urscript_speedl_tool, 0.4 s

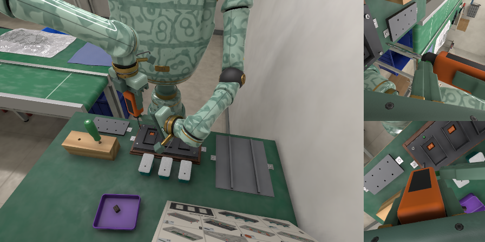R -142 399 411, -1 100 0, 84 0 -55, 42. L -106 452 388, -77 37 52, -31 -93 20, 0. Base. Camera 636, 4 76 64, 100 -5 0

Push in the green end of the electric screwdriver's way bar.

speedl(in_tool([-0.001, 0.000, 0.001, -0.01, 0.00, 0.00]), a=5) # right
rq_move(180) # right
speedl(in_tool([-0.001, 0.009, 0.022, 0.00, 0.00, 0.00]), a=5) # left
rq_move(254) # left
set_base([0.000, 0.000, 0.000])
